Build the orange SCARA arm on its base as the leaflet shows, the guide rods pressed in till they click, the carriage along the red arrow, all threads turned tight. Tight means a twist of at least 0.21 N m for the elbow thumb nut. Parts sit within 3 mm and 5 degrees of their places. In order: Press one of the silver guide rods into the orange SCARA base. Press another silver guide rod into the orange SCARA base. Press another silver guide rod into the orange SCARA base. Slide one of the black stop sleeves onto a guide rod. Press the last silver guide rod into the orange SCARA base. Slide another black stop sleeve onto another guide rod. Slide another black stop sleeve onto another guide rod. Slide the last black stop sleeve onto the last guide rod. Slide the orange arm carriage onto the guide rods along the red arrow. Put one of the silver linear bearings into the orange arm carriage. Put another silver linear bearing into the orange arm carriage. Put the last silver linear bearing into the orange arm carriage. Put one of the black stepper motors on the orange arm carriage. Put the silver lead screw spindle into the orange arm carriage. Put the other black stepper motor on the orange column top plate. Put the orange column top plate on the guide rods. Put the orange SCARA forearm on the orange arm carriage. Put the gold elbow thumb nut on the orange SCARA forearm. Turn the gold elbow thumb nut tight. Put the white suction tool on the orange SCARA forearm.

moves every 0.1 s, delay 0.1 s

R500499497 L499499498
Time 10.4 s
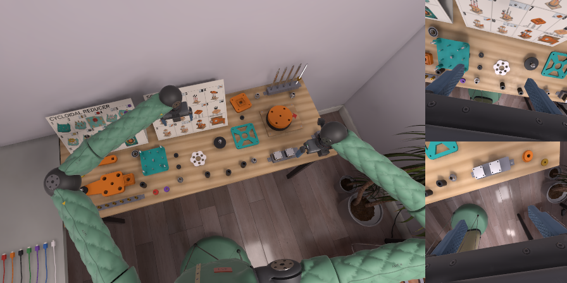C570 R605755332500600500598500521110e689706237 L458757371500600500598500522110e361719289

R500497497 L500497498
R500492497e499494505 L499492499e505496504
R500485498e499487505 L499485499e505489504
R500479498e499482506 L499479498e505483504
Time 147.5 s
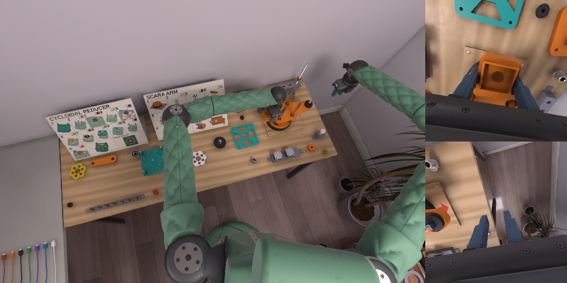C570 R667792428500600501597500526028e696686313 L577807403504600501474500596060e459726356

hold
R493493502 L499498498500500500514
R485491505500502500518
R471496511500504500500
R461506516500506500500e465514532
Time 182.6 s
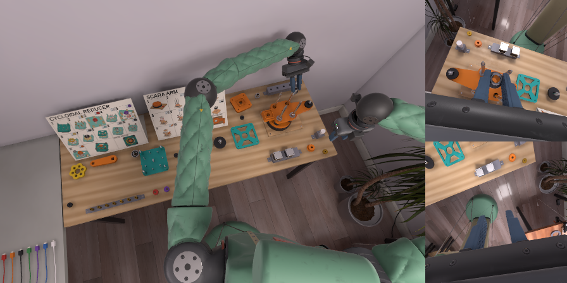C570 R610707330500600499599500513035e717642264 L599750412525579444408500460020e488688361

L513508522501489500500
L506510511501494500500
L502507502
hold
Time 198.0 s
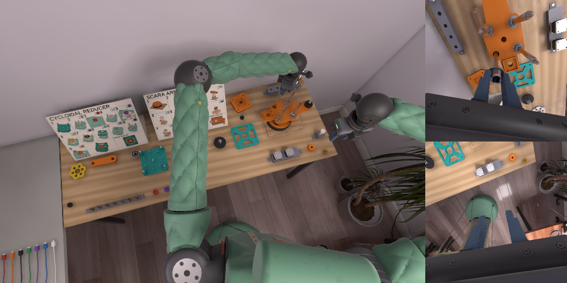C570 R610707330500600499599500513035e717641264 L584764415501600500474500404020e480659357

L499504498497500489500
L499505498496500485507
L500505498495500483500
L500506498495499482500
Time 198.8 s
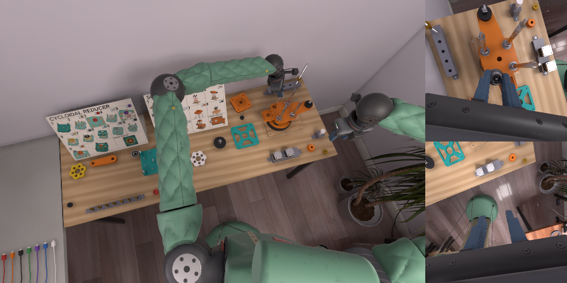C570 R610707330500600499599500513035e717642264 L585769415545588488474500403020e455682359

L500507498496500484500
L500508498497500487500
L500514498
L500522498499500499500
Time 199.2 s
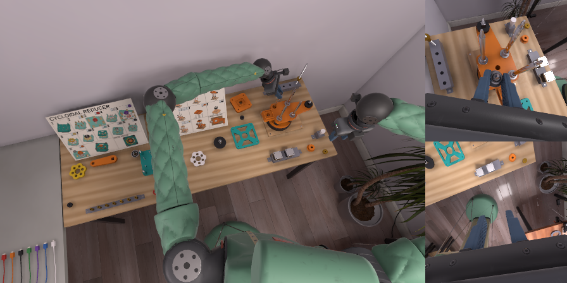C570 R610707330500600499599500513035e717642264 L585774415560578484474500403020e448696358

L500529498500500502500
L500533498
L499534498
L499530499
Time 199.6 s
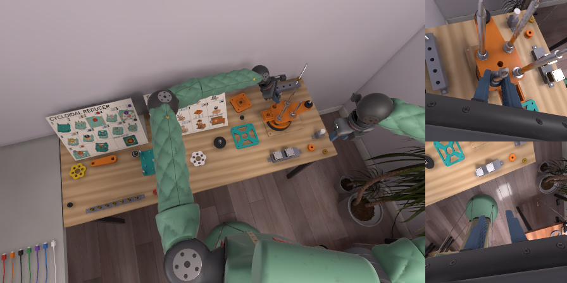C570 R610707330500600499599500513035e717642264 L585787415559579484474500403020e451703358

L499522498
L499513498
L499509498
L499509498
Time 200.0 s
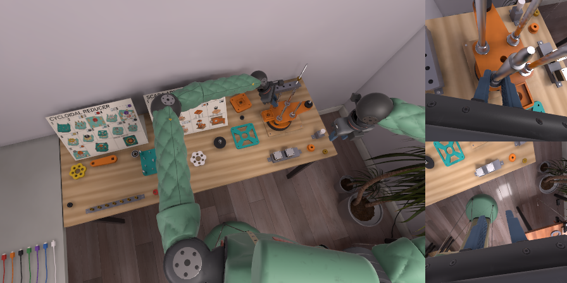C570 R610707330500600499599500513035e717642264 L585796415559579484474500403020e452708358

L499510498
L500509498
L500505498
hold
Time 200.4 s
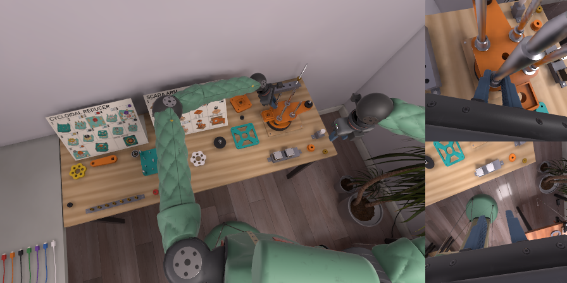C570 R610707330500600499599500513035e717642264 L585799415559579484474500403020e453710358

L499499498
hold
R499498500 L500498498500500500515
R500495507
R501493516
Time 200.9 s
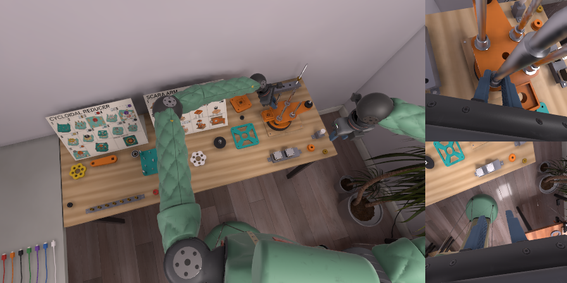C570 R611706332500600499599500513035e717642264 L585799415559579484475500403020e453710358

R502498531500499500500
R504507545e487501528
R506514552500499500500e485502532 L498499500
R506517553501498500491e485504533 L498498500
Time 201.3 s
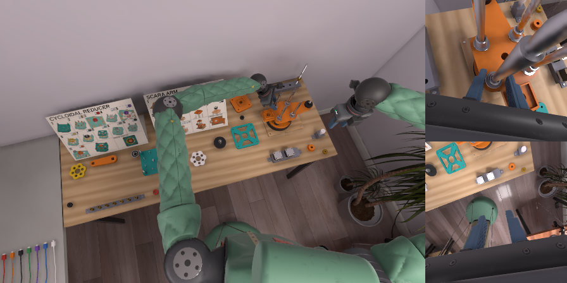C570 R613709349500600499599500514035e713641273 L585800415559579484474500403035e453710358

R506518553e484506535 L493490501
R506519551501499500500e483508535 L488482502
R505520550501499500500e481509536 L480472504
R505521552501498499500e480510538 L475465504e486485499
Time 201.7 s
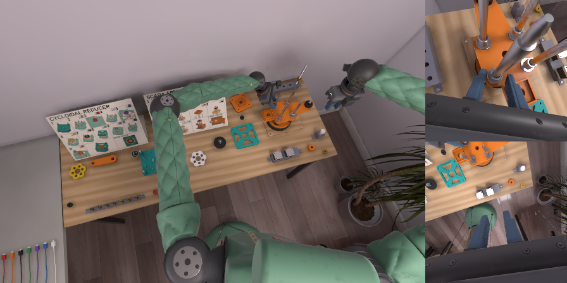C570 R616717371499600499599501516026e707643285 L581794416559579484474500403035e448706357

R505521551e479512538 L475463500500501501500
R506521551501499500500e478512537 L479467493501503502500
R507523551501498500500 L484480473502508504500
R507522551 L487494455502513507525
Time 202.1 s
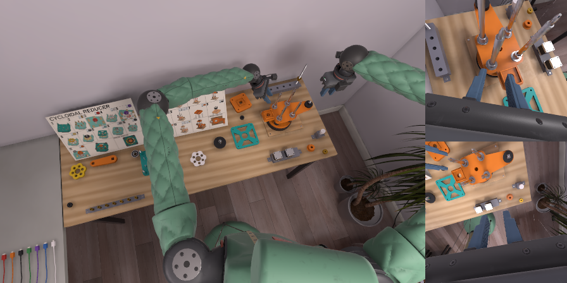C570 R618727393500600499598500519026e699647298 L572781412556581483469501405035e440696356

R506523551501498500500e474520539 L491504447503515509500
R505523551e470518540 L494509450504516510500
R505523551502498500500e469520539 L498512454505517509500
R505523550e468524539 L501513458505517509500
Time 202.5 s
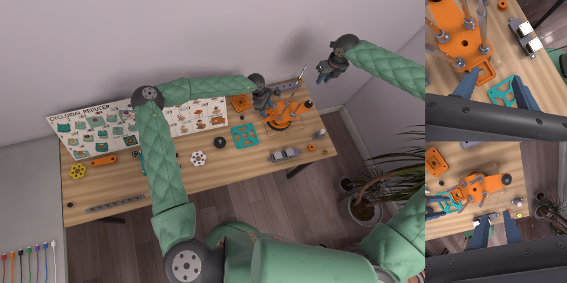C570 R621738415499600499598501521026e690654311 L570785392540589477449501414060e440689356

R506523550501499499500e466527539 L504514461505516509500
R506524551501499499500e462530541 L507514463506516508500
R505524550501498500500e460533540 L510513467507516508500
R505525550e457536539 L513514468507517508500
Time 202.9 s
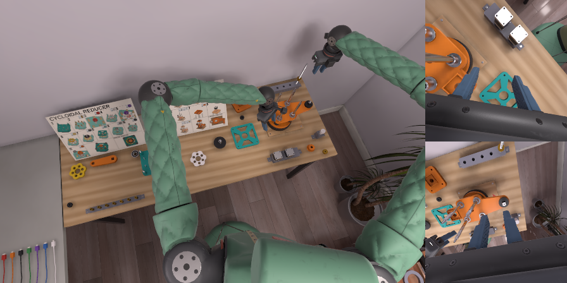C570 R624748437500600499597501523026e678663324 L573791377523595477430500429060e450684358

R505525548501499500500e453538538 L517514471508516507500
R505526547502499499500e449541538 L521514472508516506500
R504527545502499499500e444545537 L524516473508516505500
R504527542e439549536 L529517474509517505500
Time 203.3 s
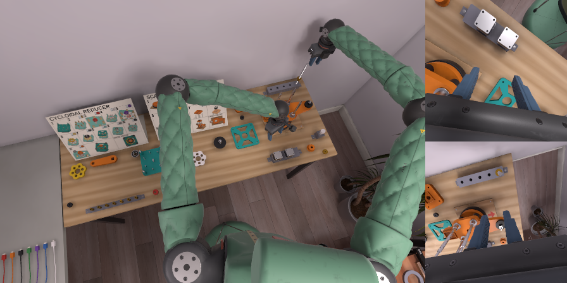C570 R627760457500600499597500525026e661676337 L582798366510598484415500447060e467681360

R502527532501499500500 L533519476509516505500
R501526523 L538519476509516504500
R502523512 L539521479508514503500
R500517504 L536522484507511502500
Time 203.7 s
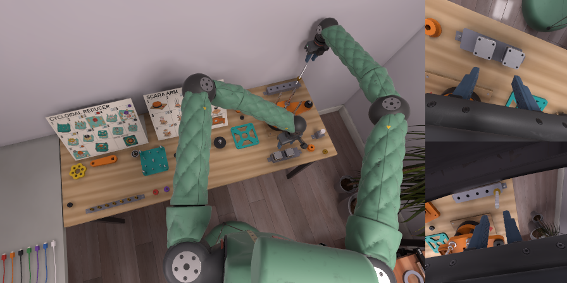C570 R628773469499600499597501526026e647689344 L599809356501600496405500470060e491682361

R499508499 L524519490505507501500
L512515494503504500500
L502507498
L499502499
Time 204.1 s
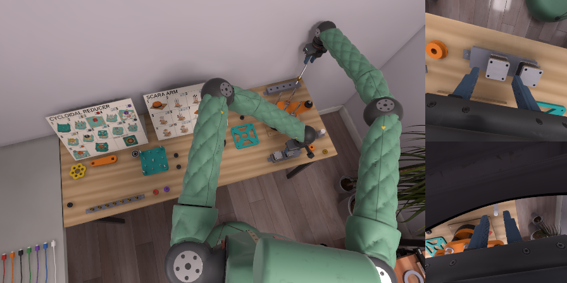C570 R628775469499600500597501526026e646691344 L605814354500600500403500475060e500687360

hold
hold
hold
hold
